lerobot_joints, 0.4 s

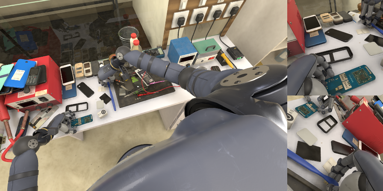R joints 32 27 -41 79 68 -60 -53, 552 -112 18, 9 3 -100, 29 96 6, 8, tips 15 35 124, 23 58 125, 6 58 125, -10 40 64, -21 40 58. L joints 1 25 -18 100 50 -54 3, 454 128 -3, -14 -45 -88, -95 31 0, 22, tips 18 -21 107, 17 -71 108, 6 -46 62, -10 -43 56, -22 -42 51. Torso joints 730. Base. Head -35 62. Camera 102 -37 661, 38 -27 -89, -58 -82 0
{"right_j1.pos": 32.0, "right_j2.pos": 26.7, "right_j3.pos": -40.8, "right_j4.pos": 78.7, "right_j5.pos": 67.6, "right_j6.pos": -59.8, "right_j7.pos": -53.3, "right_grip.pos": 9, "right_thumb_x.pos": 15.0, "right_thumb_y.pos": 34.8, "right_thumb_z.pos": 124.1, "right_index_x.pos": 23.3, "right_index_y.pos": 58.1, "right_index_z.pos": 125.3, "right_middle_x.pos": 6.2, "right_middle_y.pos": 58.3, "right_middle_z.pos": 125.3, "right_ring_x.pos": -9.7, "right_ring_y.pos": 39.8, "right_ring_z.pos": 63.7, "right_little_x.pos": -21.0, "right_little_y.pos": 39.5, "right_little_z.pos": 57.8, "left_j1.pos": 0.6, "left_j2.pos": 25.1, "left_j3.pos": -17.6, "left_j4.pos": 99.9, "left_j5.pos": 50.0, "left_j6.pos": -53.9, "left_j7.pos": 3.2, "left_grip.pos": 23, "left_thumb_x.pos": 18.2, "left_thumb_y.pos": -20.9, "left_thumb_z.pos": 107.0, "left_index_x.pos": 17.5, "left_index_y.pos": -71.1, "left_index_z.pos": 108.0, "left_middle_x.pos": 6.4, "left_middle_y.pos": -45.5, "left_middle_z.pos": 62.4, "left_ring_x.pos": -9.7, "left_ring_y.pos": -43.0, "left_ring_z.pos": 56.0, "left_little_x.pos": -22.1, "left_little_y.pos": -41.7, "left_little_z.pos": 50.6, "t1.pos": 729.6, "forward.pos": 0.0, "left.pos": 0.0, "turn_left.pos": 0.0, "pan.pos": -35.3, "tilt.pos": 62.4}

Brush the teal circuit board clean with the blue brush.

{"right_j1.pos": 32.4, "right_j2.pos": 27.2, "right_j3.pos": -40.8, "right_j4.pos": 80.5, "right_j5.pos": 67.2, "right_j6.pos": -60.8, "right_j7.pos": -51.6, "right_grip.pos": 0, "right_thumb_x.pos": 17.2, "right_thumb_y.pos": 52.3, "right_thumb_z.pos": 117.6, "right_index_x.pos": 22.2, "right_index_y.pos": 48.1, "right_index_z.pos": 122.3, "right_middle_x.pos": 6.1, "right_middle_y.pos": 49.2, "right_middle_z.pos": 121.2, "right_ring_x.pos": -9.6, "right_ring_y.pos": 39.8, "right_ring_z.pos": 59.4, "right_little_x.pos": -20.8, "right_little_y.pos": 39.5, "right_little_z.pos": 54.3, "left_j1.pos": 0.6, "left_j2.pos": 25.0, "left_j3.pos": -17.7, "left_j4.pos": 99.7, "left_j5.pos": 50.0, "left_j6.pos": -54.0, "left_j7.pos": 3.2, "left_grip.pos": 8, "left_thumb_x.pos": 18.1, "left_thumb_y.pos": -31.1, "left_thumb_z.pos": 103.8, "left_index_x.pos": 18.7, "left_index_y.pos": -60.9, "left_index_z.pos": 104.6, "left_middle_x.pos": 6.4, "left_middle_y.pos": -45.0, "left_middle_z.pos": 62.8, "left_ring_x.pos": -9.8, "left_ring_y.pos": -42.9, "left_ring_z.pos": 56.6, "left_little_x.pos": -21.7, "left_little_y.pos": -41.7, "left_little_z.pos": 51.0, "t1.pos": 729.5, "forward.pos": -0.1, "left.pos": 0.0, "turn_left.pos": 0.0, "pan.pos": -35.3, "tilt.pos": 62.4}
